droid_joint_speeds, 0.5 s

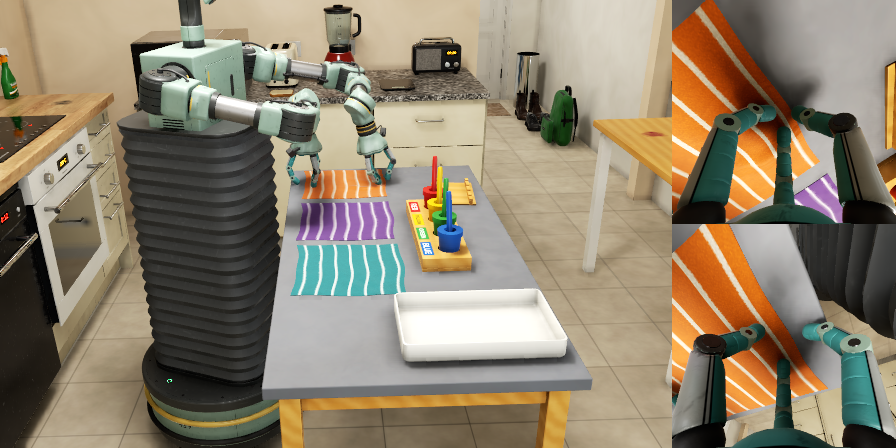R joints 78 -7 -98 107 -137 105 120, 302 125 16, 0 0 -100, -79 61 0, 50, tips 0 -33 147, 29 16 146, -29 16 147. L joints 74 40 -87 110 -153 106 59, 513 204 18, 24 10 -96, 90 36 26, 22, tips 0 19 147, 17 -10 147, -16 -9 147. Torso joints 386. Base. Camera 1113 -1667 739, -34 85 -41, 93 36 -3

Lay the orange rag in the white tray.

[0.00, 0.00, 0.00, 0.00, 0.00, 0.00, 0.00, 0.64, 0.000, 0.000, -0.001, 0.000, 0.000, 0.000, 0.001, 0.004, 0.000, 0.00, 0.00, 0.00, 0.01, 0.00, 0.00, 0.01, 1.00, 0.000, -0.035, -0.017, -0.053, 0.032, -0.030, 0.054, 0.033, -0.032, 0.000, 0.000, 0.000, 0.000]
